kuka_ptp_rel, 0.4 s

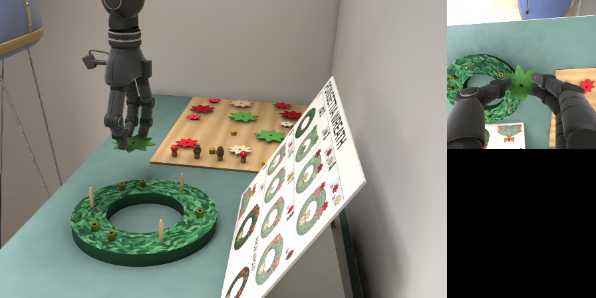R joints 123 48 -143 134 -56 -2 85, 535 -300 119, 0 1 -100, 16 99 1, 37, tips 0 -30 176, 15 27 177, -15 33 178. Torso joints 762. Base. Camera 798 -1172 476, -7 92 -40, 99 10 3

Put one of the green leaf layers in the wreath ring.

PTP_REL {A1 3.57, A2 12.78, A3 -2.93, A4 0.60, A5 -5.90, A6 -1.34, A7 -9.03}
GRIP(22.4)
SET_middle({middle_x 0.0, middle_y -1.0, middle_z -0.4})
